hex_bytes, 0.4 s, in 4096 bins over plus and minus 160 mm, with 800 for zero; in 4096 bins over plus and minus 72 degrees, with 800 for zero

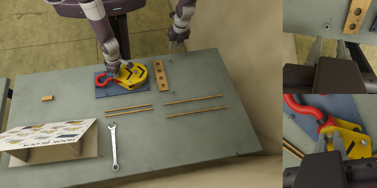R -132 719 432, 0 100 0, 25 0 97, 18. L 177 666 567, 0 100 -1, -99 0 -14, 35. Base. Camera 816, 0 92 40, 100 0 0

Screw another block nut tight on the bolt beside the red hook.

8008008008028026D7A67800800800800800800A0B800800800
